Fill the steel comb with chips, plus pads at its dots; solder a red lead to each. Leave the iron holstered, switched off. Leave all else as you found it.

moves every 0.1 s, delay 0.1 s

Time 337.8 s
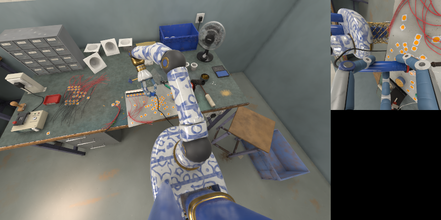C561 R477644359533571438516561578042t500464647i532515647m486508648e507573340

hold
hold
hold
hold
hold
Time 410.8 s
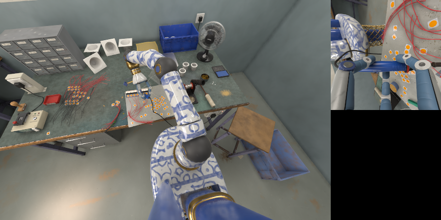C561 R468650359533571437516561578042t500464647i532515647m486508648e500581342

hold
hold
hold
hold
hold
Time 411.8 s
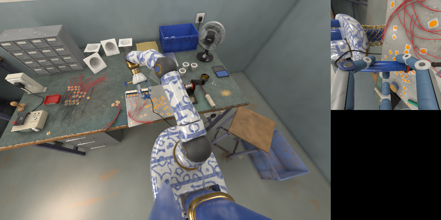C561 R468650359533571437516561578042t500464647i532515647m486508648e500581342

hold
hold
hold
hold
hold
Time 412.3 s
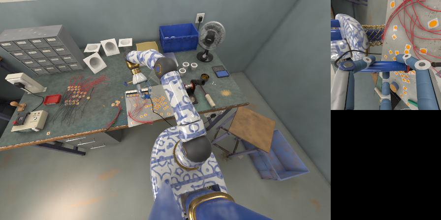C561 R468650359533571437516561578042t500464647i532515647m486508648e500581342

hold
hold
hold
hold
R500500499
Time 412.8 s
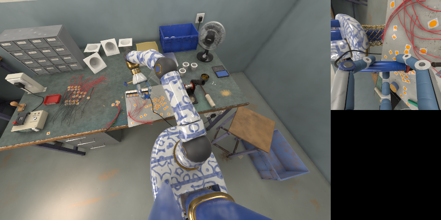C561 R468650359533571437516561578042t500464647i532515647m486508648e500581342

R499500498
R500500498
R500501498
hold
hold
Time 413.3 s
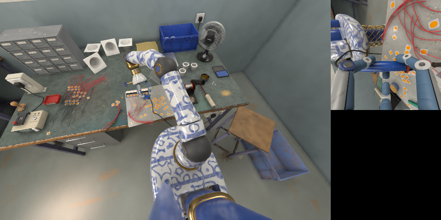C561 R468650359533571437516561578042t500464647i532515647m486508648e500581342

hold
hold
hold
hold
hold
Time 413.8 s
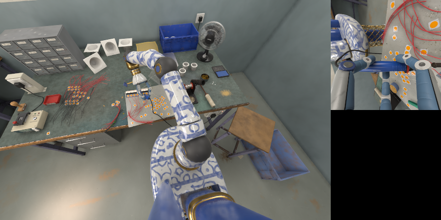C561 R467651358533571438516561578042t500464647i532515647m486508648e500581342

hold
hold
hold
hold
hold
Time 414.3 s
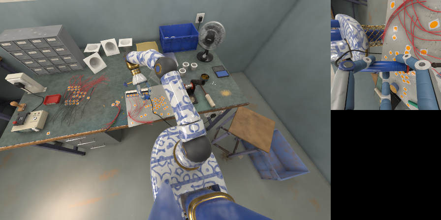C561 R467651358533571438516561578042t500464647i532515647m486508648e500581342

hold
hold
hold
hold
hold
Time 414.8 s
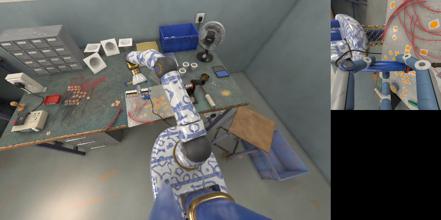C561 R467651358533571438516561578042t500464647i532515647m486508648e500581342

hold
hold
hold
hold
hold
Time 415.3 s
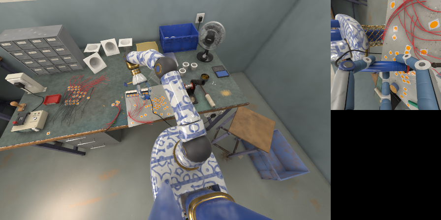C561 R467651358533571438516561578042t500464647i532515647m486508648e500581342

hold
hold
hold
hold
hold
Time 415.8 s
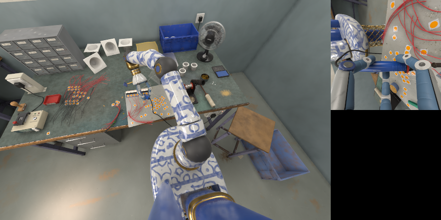C561 R467651358533571438516561578042t500464647i532515647m486508648e500581342

hold
hold
hold
hold
hold
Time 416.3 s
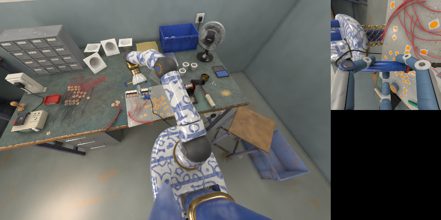C561 R467651358533571438516561578042t500464647i532515647m486508648e500581342

hold
hold
hold
hold
hold
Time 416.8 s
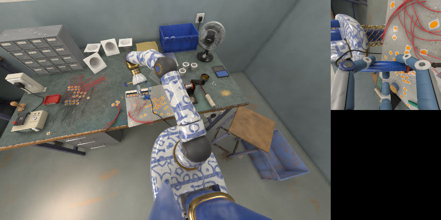C561 R467651358533571438516561578042t500464647i532515647m486508648e500581342

hold
hold
hold
hold
hold
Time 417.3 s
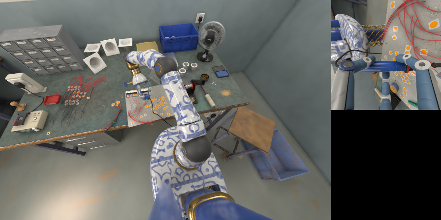C561 R467651358533571438516561578042t500464647i532515647m486508648e500581342

hold
hold
hold
hold
hold
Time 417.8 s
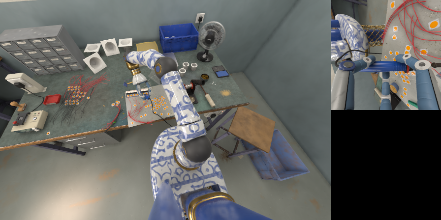C561 R467651358533571438516561578042t500464647i532515647m486508648e500581342

hold
hold
hold
hold
hold
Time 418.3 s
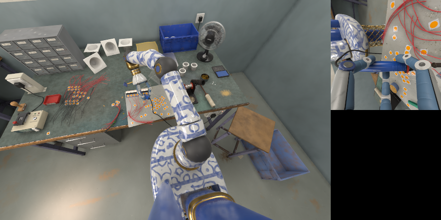C561 R467651358533571438516561578042t500464647i532515647m486508648e500581342

hold
R500498501
R500496502
R500495501
R500495500
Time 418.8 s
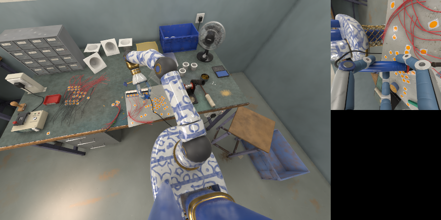C561 R467650359533571438516561578042t500464647i532515647m486508648e500581342

R502496500
R504498500
R504499500
hold
hold
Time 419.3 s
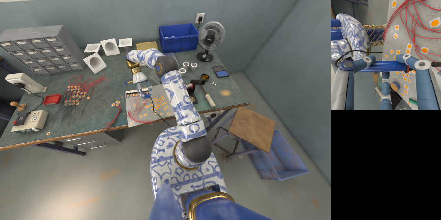C561 R469649359533571437516561578043t500464647i532515647m486508648e501580341

hold
hold
hold
hold
R495500499
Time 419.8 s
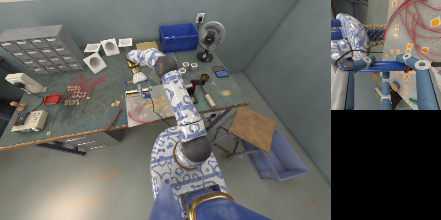C561 R469649359533571437516561578043t500464647i532515647m486508648e501580341

R491500498
R492501498
R497502499
hold
hold
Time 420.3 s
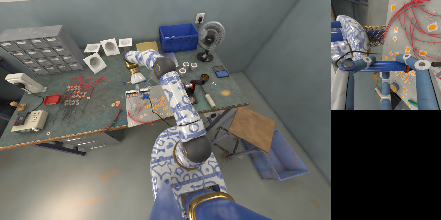C561 R466649358533571437516561577043t500464647i532515647m486508648e499581341

hold
hold
hold
hold
hold
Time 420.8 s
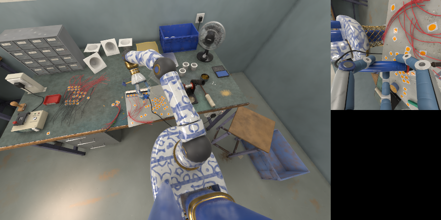C561 R466649358533571437516561577043t500464647i532515647m486508648e499581341

R501500500
R501501501
R501501501
R501501500
R502500500
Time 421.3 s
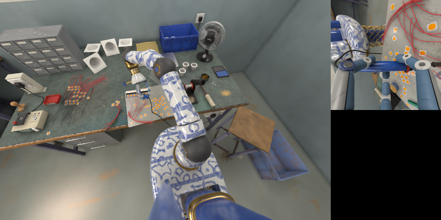C561 R466650359533571437516561578043t500464647i532515647m486508648e499581341

hold
hold
hold
hold
hold
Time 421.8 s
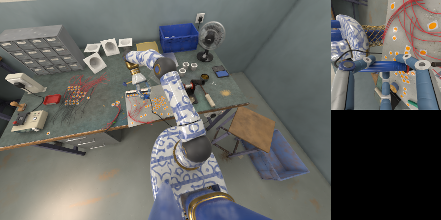C561 R467650359533571437516561577043t500464647i532515647m486508648e499581341

hold
hold
hold
R500498500
R500497500
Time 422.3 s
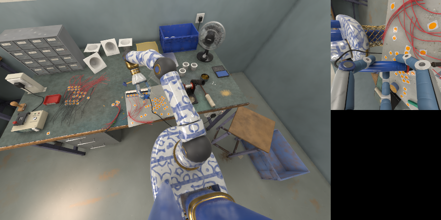C561 R467650359533571437516561577043t500464647i532515647m486508648e499581341

R500496500
R501495500
R505496500
R508498501
R507499501
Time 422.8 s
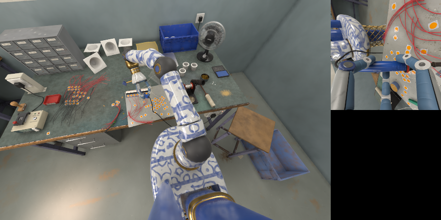C561 R467648359533571437516561578043t500464647i532515647m486508648e500580341

hold
hold
R500500500
hold
hold
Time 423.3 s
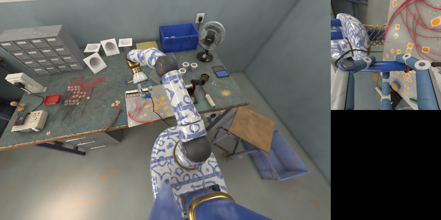C561 R469648359533571437516561577043t500464647i532515647m486508648e501579341

hold
R505499501
R510500501
R509501501
R503503501e505502502
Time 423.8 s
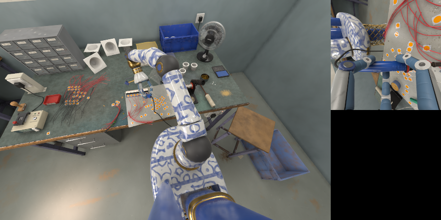C561 R471648359533571437516561577043t500464647i532515647m486508648e502578341

R500503501
R500501500
hold
hold
hold
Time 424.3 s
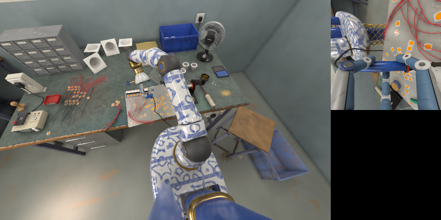C561 R472649359533571437516561577043t500464647i532515647m486508648e503579342

hold
hold
R500501501
R501502502
R501501501
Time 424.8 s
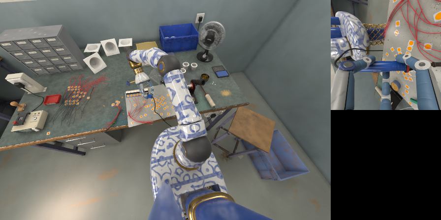C561 R472649359533571437516561577043t500464647i532515647m486508648e503579342

R501500500
R501500499
R502500499
hold
R501499500
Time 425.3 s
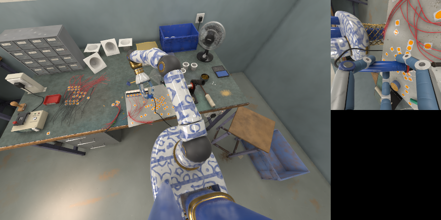C561 R472650360533571437516561577043t500464647i532515647m486508648e504579342

R501499500
hold
R500498500
hold
R500497500
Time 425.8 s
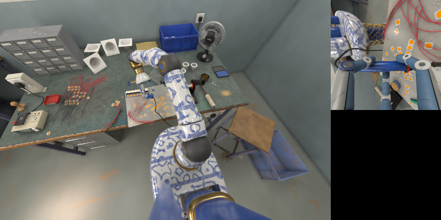C561 R473650360533571437516561577043t500464647i532515647m486508648e504579342

R501496500
R502498500
R504500500
hold
hold
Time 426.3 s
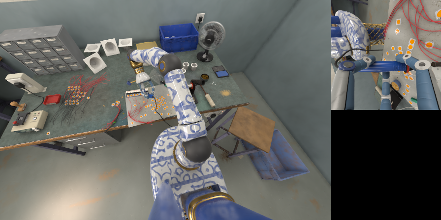C561 R473649360533571437516561578043t500464647i532515647m486508648e504578342

hold
hold
hold
hold
hold
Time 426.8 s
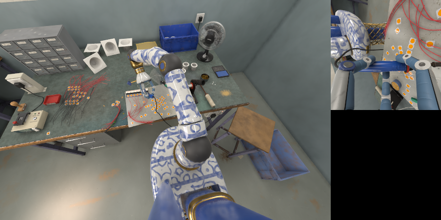C561 R474649360533571437516561578043t500464647i532515647m486508648e505578342

R500501502
R499502503
R499502502
R499501500
R500501499
